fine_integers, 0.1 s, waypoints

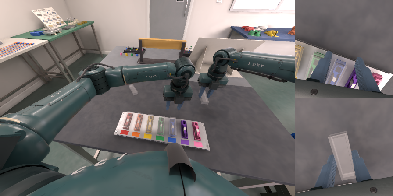R 567 -186 77, 0 0 -100, 7 -100 0, 30. L 449 -31 73, 1 -1 -100, 22 -97 1, 44. Base. Head 13 46. Camera 108 18 470, 68 16 -72, 22 -97 0
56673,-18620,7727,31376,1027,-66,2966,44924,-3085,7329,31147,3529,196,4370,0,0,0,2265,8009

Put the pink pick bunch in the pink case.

52197,-17726,7827,31458,1069,-126,2070,47913,1919,7316,31192,3709,223,4370,19,24,0,2302,7977
